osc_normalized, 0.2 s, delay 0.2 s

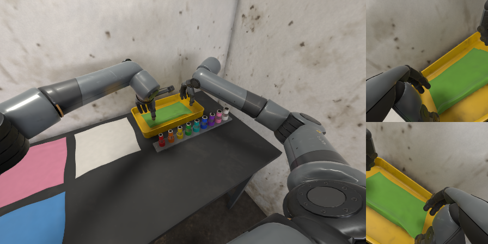R 689 -290 897, 0 6 -100, 99 14 1, 52, tips 16 12 123, 27 81 125, 6 81 125, -16 81 121. L 661 -90 893, 1 -4 -100, -99 -16 0, 53, tips 17 -12 123, 27 -81 125, 6 -81 124, -16 -81 121. Base. Camera 127 -32 1311, 68 -28 -68, -38 -92 0

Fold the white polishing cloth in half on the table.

[-0.015, 0.150, 0.001, 0.000, 0.000, 0.000, -0.08, 0.000, 0.000, 0.000, 0.000, 0.000, 0.000, 0.000, 0.000, 0.000, 0.000, 0.000, 0.000, -0.015, 0.153, 0.003, 0.000, 0.000, 0.000, -0.08, 0.000, 0.000, 0.000, 0.000, 0.000, 0.000, 0.000, 0.000, 0.000, 0.000, 0.000, 0.000, 0.000, 0.000, 0.000]
